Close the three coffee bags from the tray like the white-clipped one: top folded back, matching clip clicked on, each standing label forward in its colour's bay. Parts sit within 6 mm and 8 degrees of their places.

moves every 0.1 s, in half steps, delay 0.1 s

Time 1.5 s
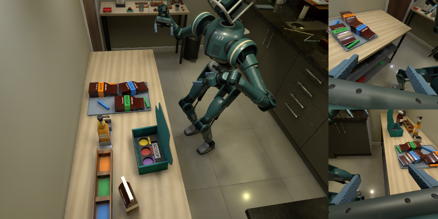C545 R508680618507547412405477480110e543714689 L559686499437551559568500573110e654703471

hold
R500496500 L500496500
R500484500e500484500 L500484500e500484500
R500468500e500468500 L500468500e500468500
R500454500e497456501 L500454500e499456497
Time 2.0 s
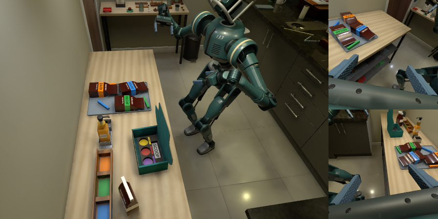C545 R508676618507547412405477480110e543710689 L559682499437551559568500573110e654699470

R500450500e495452502 L500450500e498452495
R500456500e497456501 L500456500e499456497
R500462500e500462500 L500462500e500462500
R500462500e500462500 L500462500e500462500
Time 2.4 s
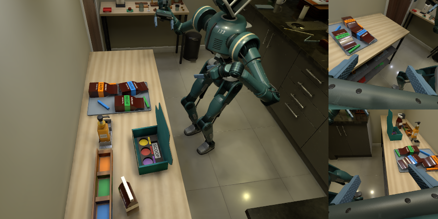C545 R508666618507547412405477480110e542700690 L559672499437551559568500573110e654689470

R500462500e500462500 L500462500e500462500
R500464500e503464499 L500464500e499464502
R500464500e503464499 L500466500e501464503
R500470500e506468496 L500472500e502468505
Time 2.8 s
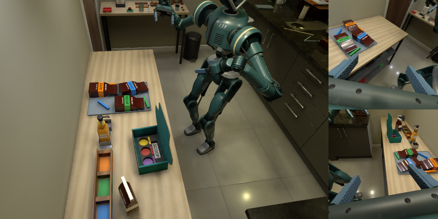C545 R508657618507547412405477480110e542692689 L559664499437551559568500573110e654681470

R500486500e508482497 L500484500e502482505
hold
R500500500
hold
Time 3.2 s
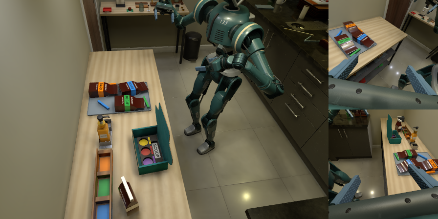C545 R508656618507547412405477480110e543690689 L559662499437551559568500573110e654678471

hold
hold
B501501500
B503503501
B506507503
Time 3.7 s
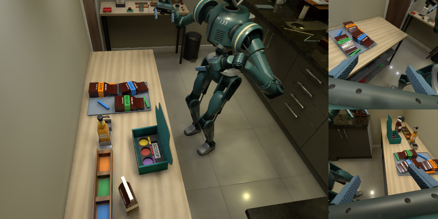C545 R508656618507547412405477480110e543690688 L559662498437551559568500573110e654678470

B509510504
B511513505
B514516507
B516520508
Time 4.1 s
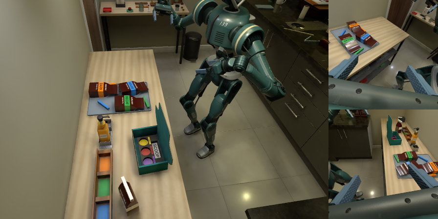C545 R506656609509547412405477478110e539690680 L559662490436551558567500574110e654678463

B519522509
B521524510
B523527511
B524530511
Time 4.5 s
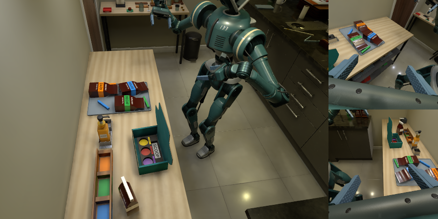C545 R502656592511547413406477476110e533690664 L558662475435551556565500576110e655678451

B526531512
B528533513
B530535514
B531536514
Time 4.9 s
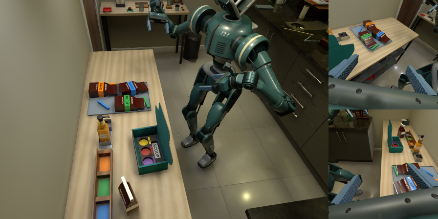C545 R497656565515547413407477471110e526690642 L559662451432551553561500579110e656678434

B531537515
B532538515
B532539515
B533539515
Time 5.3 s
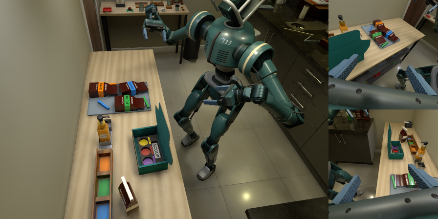C545 R494656542519547414408477468110e519690617 L560662430430551550558500581110e658678415

B533539516
B533539516
B532538515
B532537515
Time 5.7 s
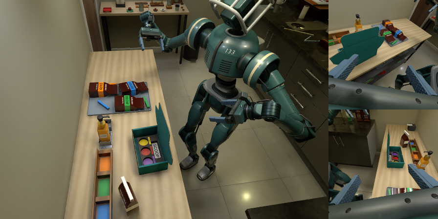C545 R491656514523547415410477463110e513690590 L563662405428551547554500584110e661678395

B531537515
B530536514
B528534513
B527532513
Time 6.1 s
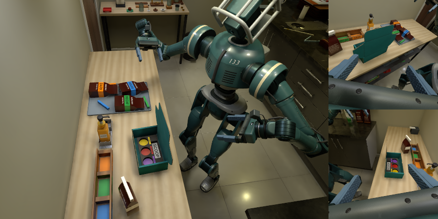C545 R490656488527547416412477459110e508690565 L567662383426551544550500586110e665678377

B525530512
B524528511
B522525510
B520523509
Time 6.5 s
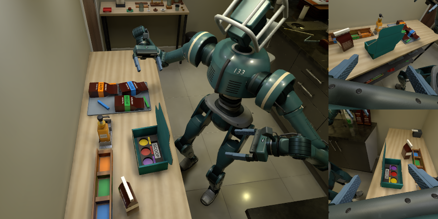C545 R490656466530547417413477456110e506690546 L570662364424551541547500588110e669678363

B517520508
B515517507
B512514506
B509512504
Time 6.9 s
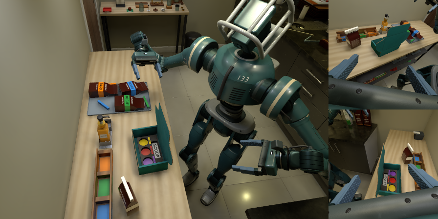C545 R490656455531547418414477454110e504690533 L573662355423551539545500589110e671678354

B507509503
B505505502
hold
hold
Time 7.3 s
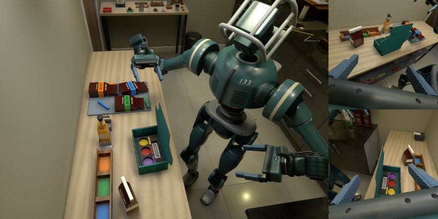C545 R490656451532547418414477454110e504690529 L573662351423551539545500589110e672678351

hold
hold
hold
hold
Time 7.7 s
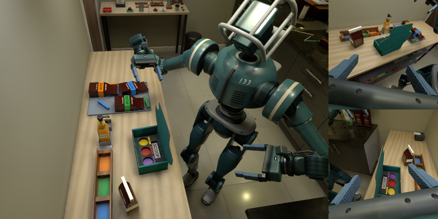C545 R490656451532547418414477454110e504690529 L573662351423551539545500589110e672678352

hold
R488510510505508498497
R474520524508518497500
R463528535510524495500
R455534540513530494500
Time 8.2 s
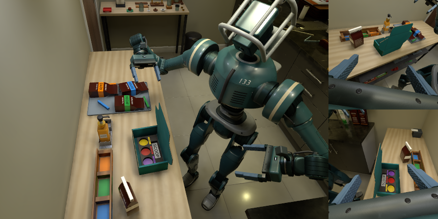C545 R486659455525550417410481461107e507691531 L573662351423551539545500589110e672678351

R449538543513532494500e532498534
R448540547513534494500e535494537
R447540548513534494500
R445538548513536494500
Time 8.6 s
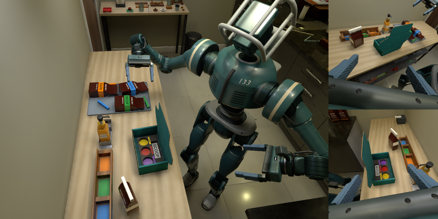C545 R475667465507557418402488483107e514691537 L573662351423551539545500589110e672678351

R445540548511536494500
R447540550510536495500
R446540552508536495500
R446540552508536495500
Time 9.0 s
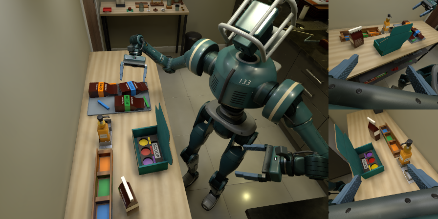C545 R463675476488563424401493510107e520693539 L573662351423551539545500589110e672678351

R444542551506536496500
R444542551505536498500
R446540552505536498500
R445540554503538497500
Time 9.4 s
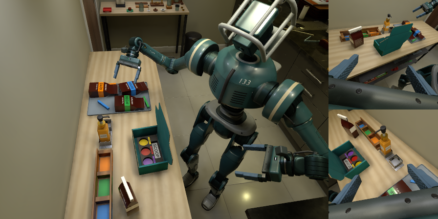C545 R449685489468567433408495539107e524695540 L573662351423551539545500589110e672678351

R445540554503538499500
R445540554503538499500
R445540554503536499500
R445540554502536501500
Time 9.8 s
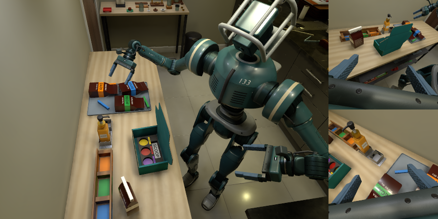C545 R437694501452569446423496564107e526697539 L573662351423551539545500589110e672678351

R445538554499538502500e501514485
R445538554499538502500e498514482
R448538553499538502500
R448538553497536503500
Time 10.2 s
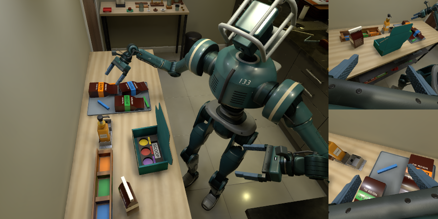C545 R426702511439568459441496581107e526699536 L573662351423551539545500589110e672678351

R447536555496536505500
R448536553496536505500
R451534550495536507500
R457530546495532507500
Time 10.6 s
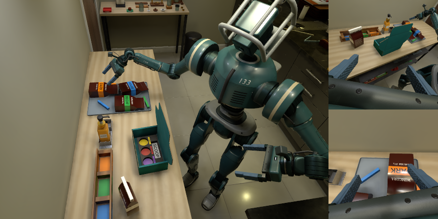C545 R414710523428565475466498594107e524701532 L573662351423551539545500589110e672678351

R464524538496526505500
R472518528498520506500
R486510514e493506485
R497502503
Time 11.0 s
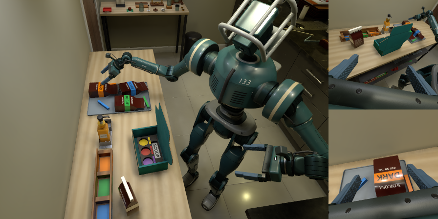C545 R407715531422561487483500599107e521703529 L573662351423551539545500589110e672678351

R500500500500502500500
R500500500
hold
R500498500499500497500
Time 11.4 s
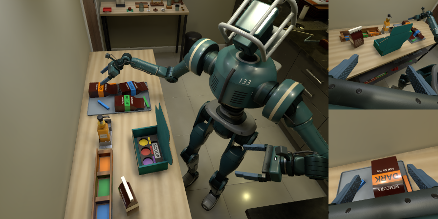C545 R407715531422561488484500599107e521703528 L573662351423551539545500589110e672678352

R500494500501500492500
R500488500503502486500
R500486500503502482500
R502488501502502484500
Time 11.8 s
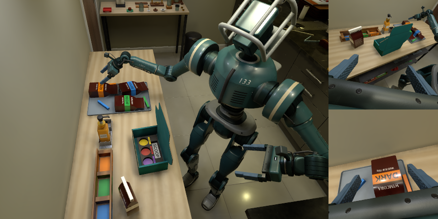C545 R407713531427567489485500599107e517700530 L573662351423551539545500589110e672678352

R501492503502502490500
R500498500
hold
hold
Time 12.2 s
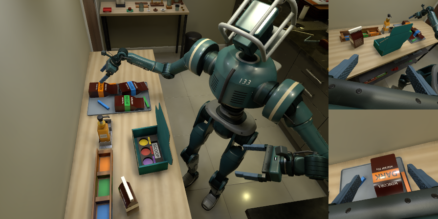C545 R407712531431572490486500599107e516698531 L573662351423551539545500589110e672678352

R492522499
R484546496
R481560495
R480562497
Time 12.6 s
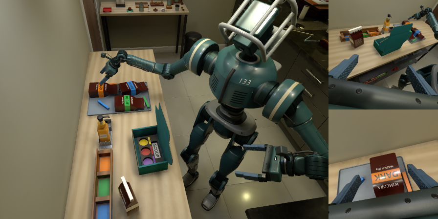C545 R404720530431572490486500599107e515699529 L573662351423551539545500589110e672678352

R482560497500498500500
R488558498
R494554498e498512482
R498548499
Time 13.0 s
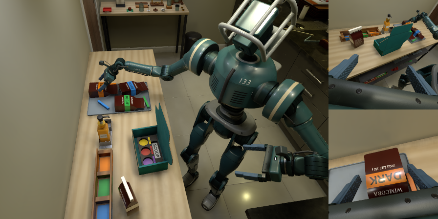C545 R401732530431572489485500599107e513700526 L573662351423551539545500589110e672678351

R500528500
hold
hold
R500500500500500500496
hold
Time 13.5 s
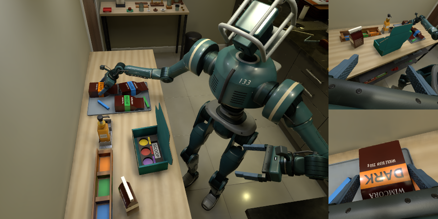C545 R401737530431572489485500599107e513701525 L573662351423551539545500589110e672678351

hold
R500500500500500500496
hold
R500500500500500500496
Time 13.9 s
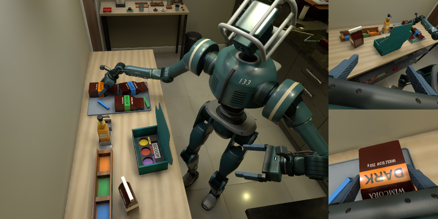C545 R401737530431572489485500599099e513701525 L573662351423551539545500589110e672678351

hold
R501500498500500500496
hold
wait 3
R500474500
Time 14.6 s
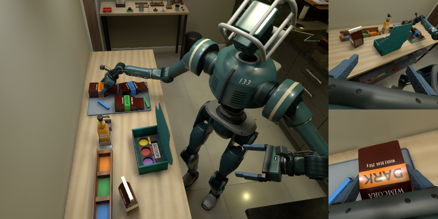C545 R401737530431572489485500599095e513701525 L573662351423551539545500589110e672678351

R501446498502500501500
R499420491504494506500
R501416481506488511500
R499430468513482518500e510502506
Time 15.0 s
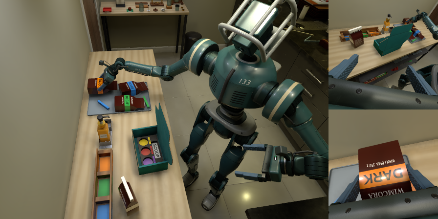C545 R402723528429569489481497598095e514699528 L573662351423551539545500589110e672678351

R501454458516476519500
R501468453517474522500
R500468455517474524500
R503468454517474522500
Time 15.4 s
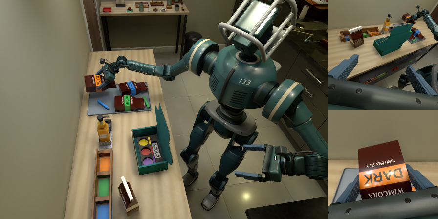C545 R402714518421559483465479591095e518700529 L573662351423551539545500589110e672678351

R503466454517474522500
R503468454517474522500
R503468454516476521500
R505468453516476521500
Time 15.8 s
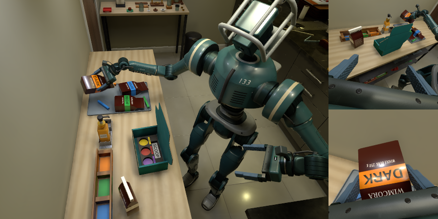C545 R402707508417549475453461579095e520700531 L573662351423551539545500589110e672678351

R505468453517474522500
R504468450519474522500
R505468448518474520500
R506468445518474520500
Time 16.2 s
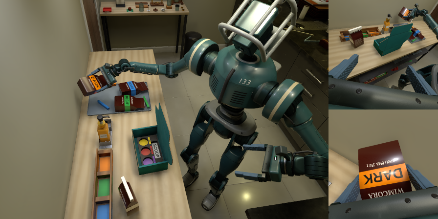C545 R403700496416540465447443562095e520698534 L573662351423551539545500589110e672678351

R508468441520474520500e489488506
R507468436521474519500
R509468433521474517500
R510470429522476515500
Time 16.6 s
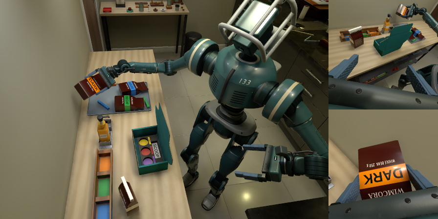C545 R405694482418535454445427541095e516694536 L573662351423551539545500589110e672678351

R512470423522476515500
R512470417525474514500
R512470413525474512500
R513472409526476510500
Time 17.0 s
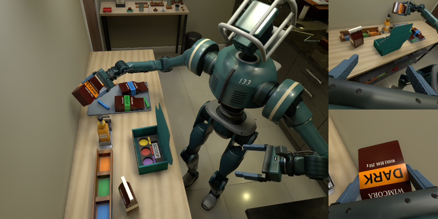C545 R407687464424537446448416515095e508688535 L573662351423551539545500589110e672678351

R514474402529478509500
R515474399529480509500
R516474397528480506500
R516478397528482504500
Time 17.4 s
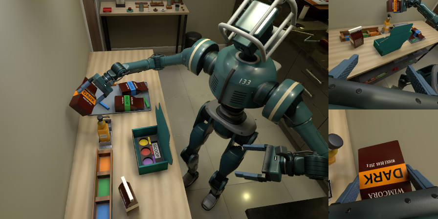C545 R411683441431545443452413488095e495681527 L573662351423551539545500589110e672678351

R516480397528482504500
R520484398528482504500
R520484403530482505500
R523490412531480503500
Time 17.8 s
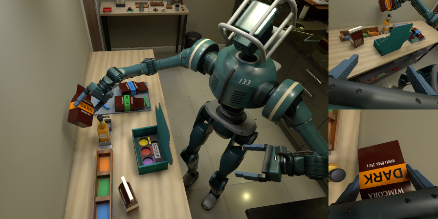C545 R415679417438558447459419459095e485679507 L573662351423551539545500589110e672678351

R525498422531480503500
R526504433531480503500
R527508442531482503500
R527514452531482503500
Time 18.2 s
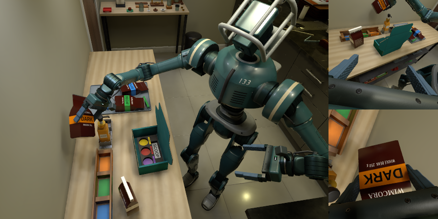C545 R421682403444569454468432434095e480675491 L573662351423551539545500589110e672678351

R528520459531480503500
R530524466531480503500
R530528471531480503500
R530532477531480503500e503500463
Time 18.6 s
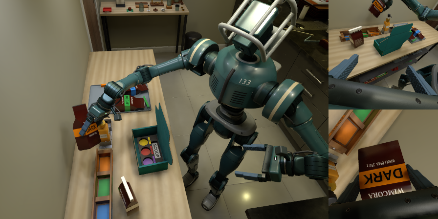C545 R427688395449578464482449416095e479672482 L573662351423551539545500589110e672678351

R532536484531480503500
R534538489531480503500
R533540493532480501500
R533542498532480501500
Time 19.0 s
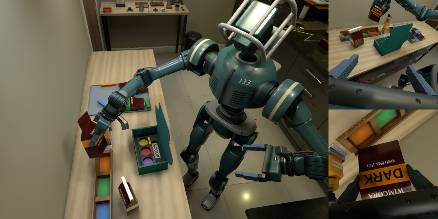C545 R434696393452584475495468405095e480672476 L573662351423551539545500589110e672678351

R534544500532480501500
R533542502529482503500
R529540503527482502500
R525534501525484501500
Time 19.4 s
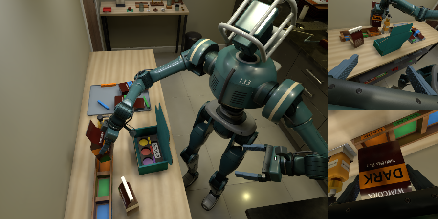C545 R441707393454588489511493401095e481673472 L573662351423551539545500589110e672678351

R519524501519488501500
R511510500
R504502500502498501500
hold
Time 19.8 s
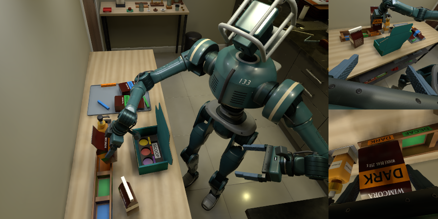C545 R443709393454588493515500401095e482673470 L573662351423551539545500589110e672678351

R500498500
R498498499499500502500
R494502498498500512500
R491506496498500523500e495494509
R489508496496502528500e492488510
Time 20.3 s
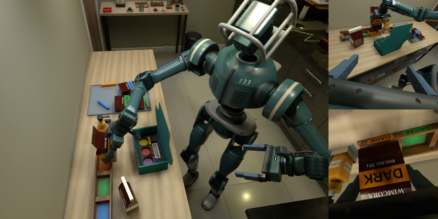C545 R443710393448585492515500401095e481673471 L573662351423551539545500589110e672678351

R485508494494500532500e494490510
R487510495494500532500e495492507
R489510496495500530500e496490500
R491518496497500520500e496490499
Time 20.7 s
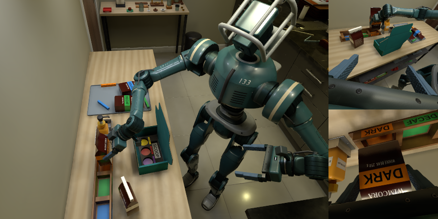C545 R440712392430570490514500401095e480671472 L573662351423551539545500589110e672678351

R494528500e498490495
R494528500e499494491
R494526500e500496494
R498528499e500496494
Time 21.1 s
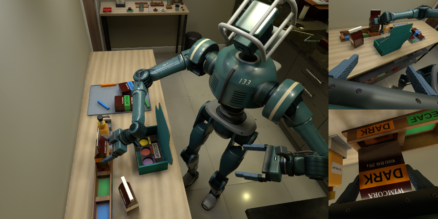C545 R438718391426566489514499401095e480669471 L573662351423551539545500589110e672678351

R500532500e499494491
R502538501e500494489
R504538501e502496488
R504524501e502498490
